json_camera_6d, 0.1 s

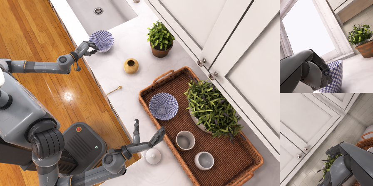R 41 143 875, 33 -90 29, 93 26 -25, 96, tips 17 -13 122, 29 106 124, 6 107 125, -18 107 121. L -284 -280 1305, 59 -11 80, -37 84 39, 0, tips 17 -38 123, 24 -54 124, 6 -51 125, -13 -56 121. Camera 1172, 1 -40 -92
{"right": {"position": [0.041, 0.143, 0.875], "rotation": [-0.155, -0.351, -0.923, 0.933, 0.256, -0.254], "gripper": 0.096, "thumb": [0.017, -0.013, 0.122], "index": [0.029, 0.106, 0.124], "middle": [0.006, 0.107, 0.125], "ring": [-0.018, 0.107, 0.121]}, "left": {"position": [-0.284, -0.280, 1.305], "rotation": [0.716, 0.525, -0.459, -0.366, 0.843, 0.393], "gripper": 0.000, "thumb": [0.017, -0.038, 0.123], "index": [0.024, -0.054, 0.124], "middle": [0.006, -0.051, 0.125], "ring": [-0.013, -0.056, 0.121]}}

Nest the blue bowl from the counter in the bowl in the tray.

{"right": {"position": [0.041, 0.142, 0.875], "rotation": [-0.156, -0.351, -0.923, 0.933, 0.255, -0.254], "gripper": 0.096, "thumb": [0.017, -0.013, 0.122], "index": [0.029, 0.106, 0.124], "middle": [0.006, 0.107, 0.125], "ring": [-0.018, 0.107, 0.121]}, "left": {"position": [-0.284, -0.280, 1.304], "rotation": [0.716, 0.525, -0.460, -0.366, 0.843, 0.394], "gripper": 0.000, "thumb": [0.021, -0.067, 0.109], "index": [0.023, -0.038, 0.116], "middle": [0.006, -0.041, 0.120], "ring": [-0.013, -0.053, 0.120]}}
